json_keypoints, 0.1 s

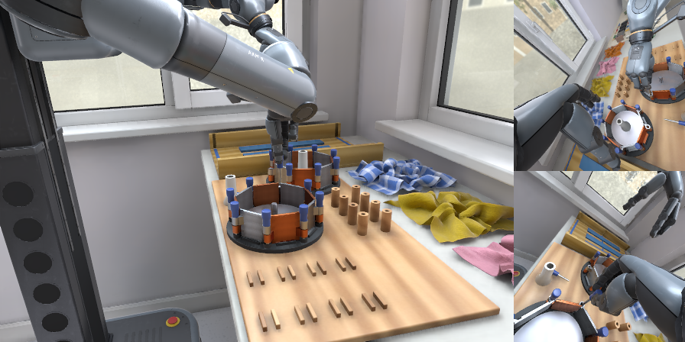R 443 -212 141, 2 7 -100, 33 94 8, 5, tips 17 36 123, 24 57 125, 6 57 124, -14 42 56. L 499 -30 275, 1 -1 -100, -65 76 -1, 96, tips 17 13 122, 29 -106 123, 6 -107 125, -18 -107 121. Base. Camera 236 -916 368, 20 92 -34, 97 -23 -4
{"right": {"points": [439.8, -220.7, 260.5, 438.6, -223.6, 139.8, 446.9, -200.2, 141.8], "thumb": [16.6, 35.9, 122.9], "index": [24.4, 57.5, 124.7], "middle": [5.6, 57.1, 124.5], "ring": [-13.5, 42.4, 56.5]}, "left": {"points": [498.2, -29.0, 394.5, 461.6, 14.5, 274.0, 536.6, -74.0, 275.1], "thumb": [16.9, 12.7, 121.9], "index": [29.1, -106.0, 123.5], "middle": [5.6, -106.9, 124.6], "ring": [-18.0, -107.0, 121.0]}, "base": [0.0, 0.0, 0.000]}

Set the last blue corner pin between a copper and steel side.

{"right": {"points": [438.5, -222.0, 258.2, 438.9, -222.0, 137.8, 445.6, -203.2, 139.5], "thumb": [22.5, 71.4, 103.8], "index": [22.4, 37.4, 115.8], "middle": [5.6, 38.1, 113.6], "ring": [-13.4, 42.4, 56.4]}, "left": {"points": [498.1, -29.0, 394.5, 461.5, 14.6, 274.0, 536.5, -73.9, 275.1], "thumb": [16.8, 12.6, 122.0]}, "base": [0.1, 0.0, 0.000]}
